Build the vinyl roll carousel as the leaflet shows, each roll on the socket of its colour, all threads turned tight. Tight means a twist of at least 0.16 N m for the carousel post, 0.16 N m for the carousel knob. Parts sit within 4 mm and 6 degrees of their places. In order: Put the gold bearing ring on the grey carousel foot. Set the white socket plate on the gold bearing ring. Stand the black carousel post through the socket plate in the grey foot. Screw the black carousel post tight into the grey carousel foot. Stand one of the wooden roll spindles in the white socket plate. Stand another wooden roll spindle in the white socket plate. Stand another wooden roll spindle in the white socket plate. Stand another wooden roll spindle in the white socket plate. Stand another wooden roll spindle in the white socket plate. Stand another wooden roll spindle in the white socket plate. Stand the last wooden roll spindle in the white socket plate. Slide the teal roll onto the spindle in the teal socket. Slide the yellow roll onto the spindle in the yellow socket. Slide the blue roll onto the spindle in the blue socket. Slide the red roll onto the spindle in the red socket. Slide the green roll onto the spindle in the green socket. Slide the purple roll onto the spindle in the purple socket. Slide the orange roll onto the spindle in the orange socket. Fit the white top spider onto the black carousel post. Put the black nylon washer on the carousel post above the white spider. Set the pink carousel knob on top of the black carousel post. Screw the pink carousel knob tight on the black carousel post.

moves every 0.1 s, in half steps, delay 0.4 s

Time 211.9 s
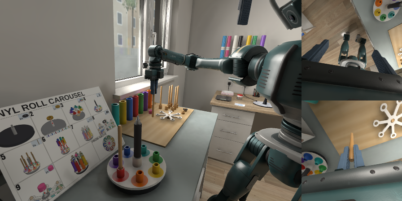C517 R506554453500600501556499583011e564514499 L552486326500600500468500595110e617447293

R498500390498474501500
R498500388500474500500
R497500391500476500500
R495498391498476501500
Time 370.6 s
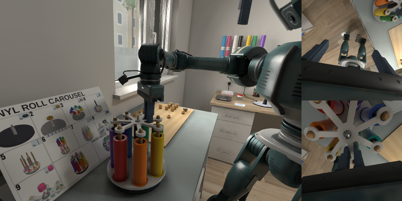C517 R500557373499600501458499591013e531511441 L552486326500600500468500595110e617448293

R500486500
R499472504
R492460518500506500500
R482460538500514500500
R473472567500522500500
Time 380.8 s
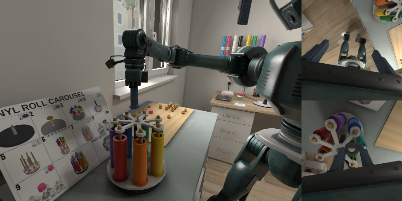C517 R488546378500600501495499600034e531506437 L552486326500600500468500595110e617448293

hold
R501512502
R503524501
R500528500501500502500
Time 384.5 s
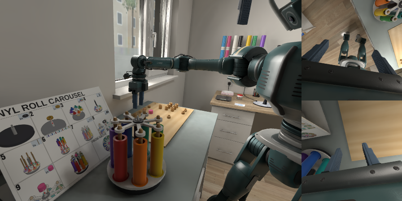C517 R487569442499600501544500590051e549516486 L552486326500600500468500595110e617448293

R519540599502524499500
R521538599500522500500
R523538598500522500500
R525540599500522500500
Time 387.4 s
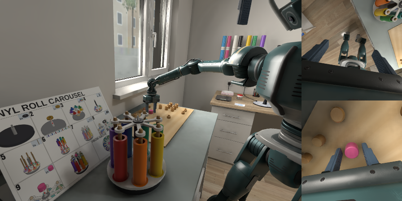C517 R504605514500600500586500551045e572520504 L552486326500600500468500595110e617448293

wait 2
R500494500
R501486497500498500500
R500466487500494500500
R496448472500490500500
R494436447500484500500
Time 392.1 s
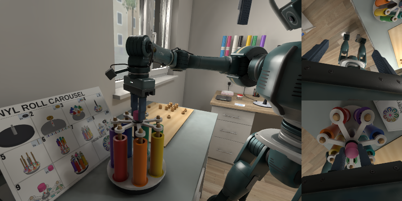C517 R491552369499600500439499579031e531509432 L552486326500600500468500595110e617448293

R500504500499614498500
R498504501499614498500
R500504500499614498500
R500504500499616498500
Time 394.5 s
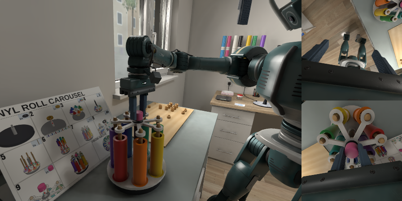C517 R491552369499600501421500439031e531511432 L552486326500600500468500595110e617448293

R500502500500524500500
hold
hold
R500502500500500500511
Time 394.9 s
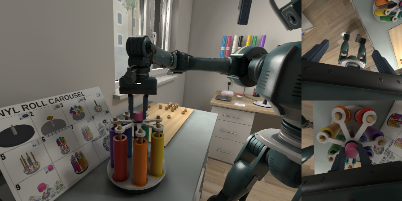C517 R491552369499600501400499502031e531512432 L552486326500600500468500595110e617448293

hold
hold
hold
R500498500500492500500
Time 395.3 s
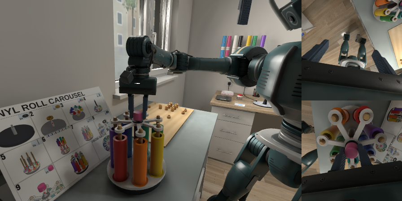C517 R491552369499600501400499506031e531512432 L552486326500600500468500595110e617448293

R498500501500452500500
R499500498500412500500
R499500498500392500500
R500500500498386501500
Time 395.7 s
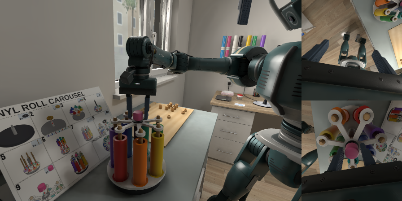C517 R491552369499600501400499504042e531512432 L552486326500600500468500595110e617448293

R500500500498388501500
R500500500501388502500
R500500500501386502500
R500500500500388500500
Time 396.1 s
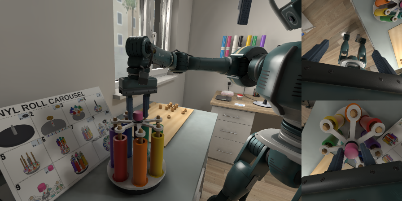C517 R491552369499600501417500445042e531511431 L552486326500600500468500595110e617448293

R500500500500386500500
R500500500500386500500
R500500500498386501500
R500500500498388501500
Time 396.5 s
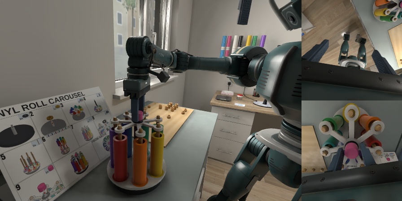C517 R491552369499600501484501401042e531511432 L552486326500600500468500595110e617448293

R500500500501388502500
R500500500501388502500
R500498500500386500500
R500498500500386500500
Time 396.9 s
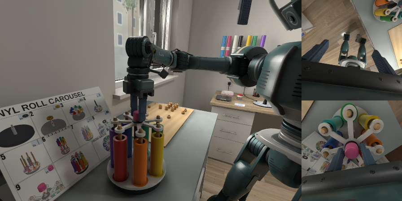C517 R491552369500600500571501429042e531510432 L552486326500600500468500595110e617448293

R500500500500388500500
R500502500500388500500
R500500500500386500500
R500500500498388501500
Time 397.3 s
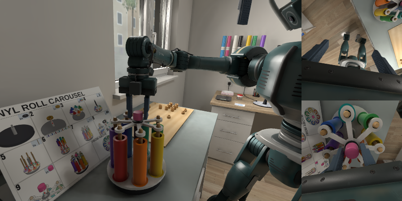C517 R491552369499600501600501495042e531510432 L552486326500600500468500595110e617448293

R500500500498388501500
R500500500501386502500
R500500500501386502500
R500500500500394500500
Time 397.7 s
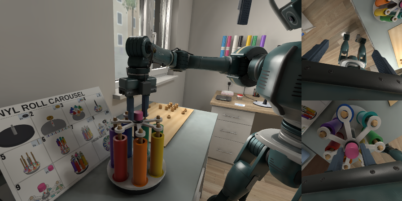C517 R491552369499600501571500570042e531510432 L552486326500600500468500595110e617448293

R500500500500436500500
R500500500500476500500
hold
R500500500500500500478
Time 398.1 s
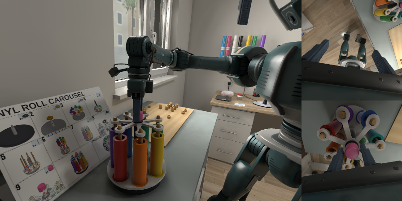C517 R491552369499600500496500600042e531509432 L552486326500600500468500595110e617448293

hold
hold
hold
R500500500500508500500
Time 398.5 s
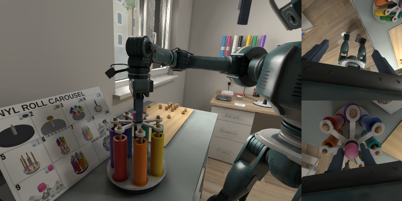C517 R491552369499600500477499597041e531509432 L552486326500600500468500595110e617448293

R500500500500546500500
R500500500500588500500
R500500500500608500500
R500500500499612498500
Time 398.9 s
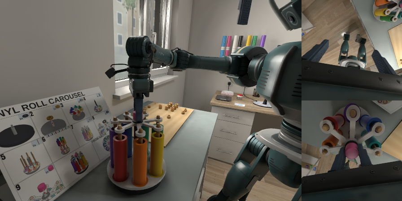C517 R491552369499600500477499597031e531509432 L552486326500600500468500595110e617448293

R500500500499614498500
R500500500499614498500
R500500500499614498500
R500500500499612498500
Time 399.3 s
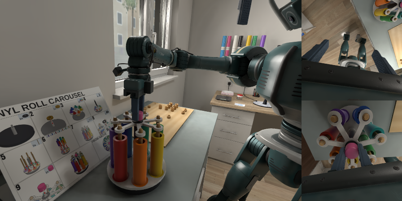C517 R491552369499600501539500592031e531509432 L552486326500600500468500595110e617448293

R500500500499612498500
R500500500499614498500
R499500498499614498500
R499500498499612498500
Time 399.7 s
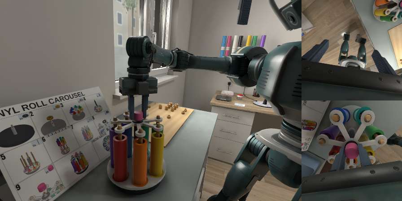C517 R491552369499600501595501532031e531510432 L552486326500600500468500595110e617448293

R499500498499614498500
R499500498497614499500
R500500500497614499500
R499500498497614499500
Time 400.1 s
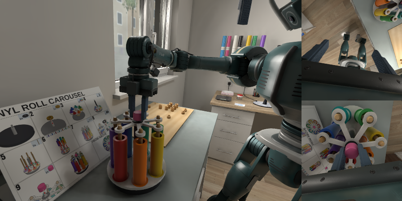C517 R491552369499600501582502443031e531510432 L552486326500600500468500595110e617448293

R499500498497612499500
R497500499497612499500
R498500501497614499500
R498500501498614501500
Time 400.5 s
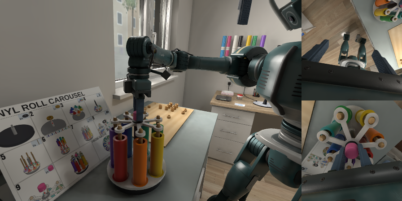C517 R491552369499600501522502402031e531510432 L552486326500600500468500595110e617448293

R498500501498612501500e498512501
R498500501498614501500
R498500501498614501500
R498500501498606501500
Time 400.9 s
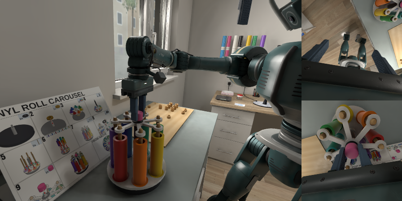C517 R491552369499600501442501418031e531511432 L552486326500600500468500595110e617448293

R498500501500568500500
hold
hold
hold
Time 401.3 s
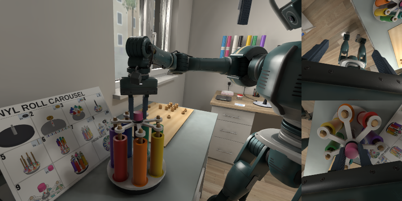C517 R491552369499600501401499487031e531512431 L552486326500600500468500595110e617448293

R500498500498500501511
hold
hold
hold
R500502500500474500500
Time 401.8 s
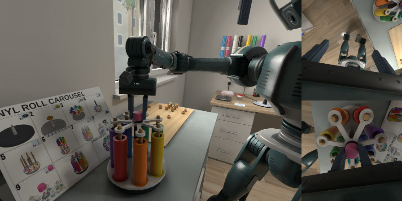C517 R491552369499600501400499507031e531513431 L552486326500600500468500595110e617448293

R500502500500430500500
R500500500501400502500
R500500500501390502500
R500500500501388502500
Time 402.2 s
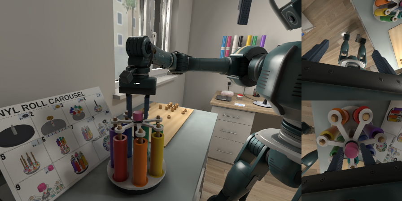C517 R491552369499600500400499505042e531513432 L552486326500600500468500595110e617448293

R500500500500386500500
R500498500500388500500
R500500500500388500500
R500500500501388502500
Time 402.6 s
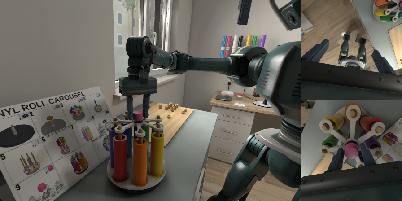C517 R491552369499600500422500437042e531512432 L552486326500600500468500595110e617448293

R500500500501386502500
R500500500500386500500
R500500500500388500500
R500500500498388501500
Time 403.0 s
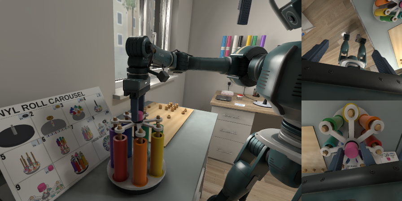C517 R491552369499600501483500401042e531511432 L552486326500600500468500595110e617448293

R500500500498386501500
R500500500500386500500
R500500500501386502500
R500500500501386502500
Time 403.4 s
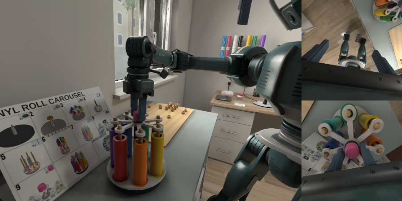C517 R491552369499600501562501421042e531511432 L552486326500600500468500595110e617448293

R500500500500386500500
R499500498500388500500
R500500500500388500500
R500498500500386500500
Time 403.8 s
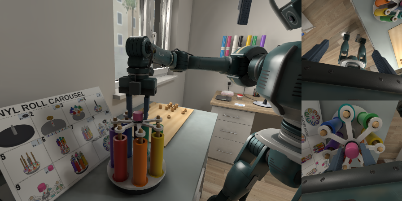C517 R491552369499600501600501493042e531510432 L552486326500600500468500595110e617448293

R500500500500388500500
R500500500501388502500
R500500500501388502500
R500500500500412500500
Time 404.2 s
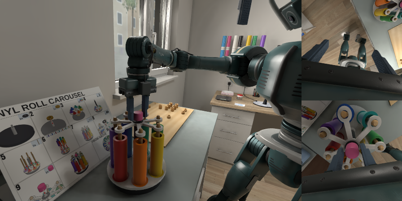C517 R491552369499600501564500577042e531510432 L552486326500600500468500595110e617448293

R500500500500456500500
R500500500500488500500
hold
R500500500500500500478
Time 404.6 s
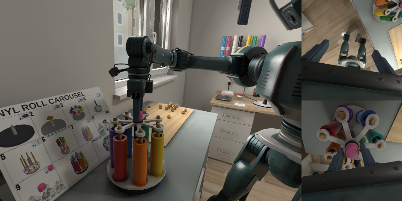C517 R491552369499600501489499599042e531509432 L552486326500600500468500595110e617448293

hold
hold
hold
R500500500500526500500
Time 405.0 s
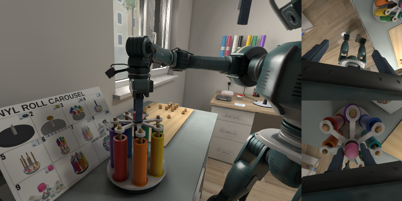C517 R491552369499600501478499597042e531509432 L552486326500600500468500595110e617448293

R500500500499570498500
R500500500499602498500
R500500500500610500500
R500500500500614500500
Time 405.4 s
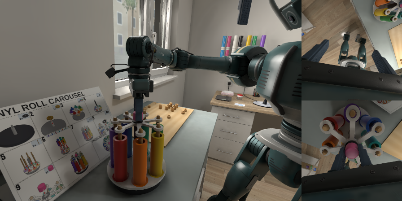C517 R491552369499600501477499597031e531509432 L552486326500600500468500595110e617448293

R500500500499614498500
R500500500499614498500
R500500500499612498500
R499500498499614498500
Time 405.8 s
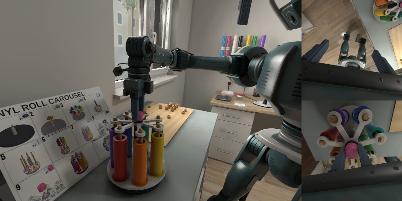C517 R491552369499600501541500591031e531509432 L552486326500600500468500595110e617448293

R499500498499614498500
R499500498499614498500
R499500498499612498500
R499500498497614499500
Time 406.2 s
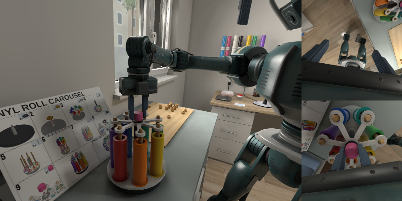C517 R491552369499600501595501532031e531510432 L552486326500600500468500595110e617448293

R499500498497614499500
R499500498497612499500
R499500498497612499500
R497500499497614499500
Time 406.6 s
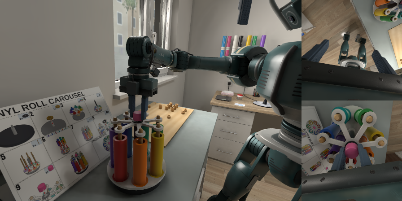C517 R491552369499600501587502451031e531510432 L552486326500600500468500595110e617448293

R497500499497614499500
R497500499497614499500
R498500501498614501500
R498500501498612501500
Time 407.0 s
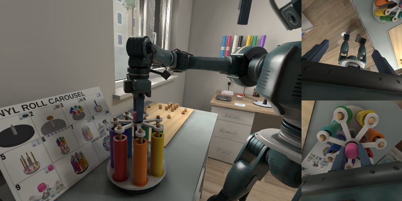C517 R491552369499600501511501401031e531511432 L552486326500600500468500595110e617448293

R498500501498614501500
R498500501500614500500
R498500501500612500500
R498500501498588501500
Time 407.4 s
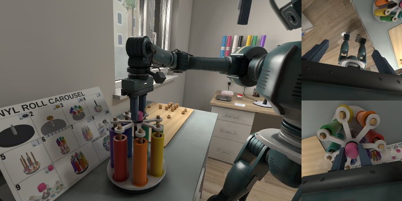C517 R491552369499600501442500419031e531511432 L552486326500600500468500595110e617448293

R498500501498544501500
R500500500500512500500
hold
hold
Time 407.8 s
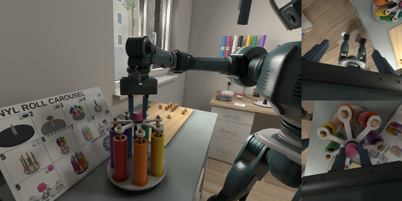C517 R491552369499600501400499497031e531512432 L552486326500600500468500595110e617448293

R498500501500500500511
hold
hold
hold
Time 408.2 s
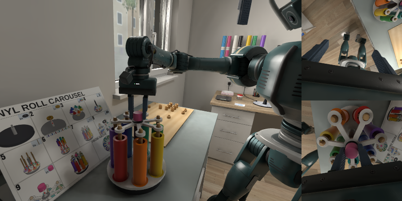C517 R491552369499600501400499508031e531512432 L552486326500600500468500595110e617448293

hold
hold
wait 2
R502500499500476500500
R502500499500436500500
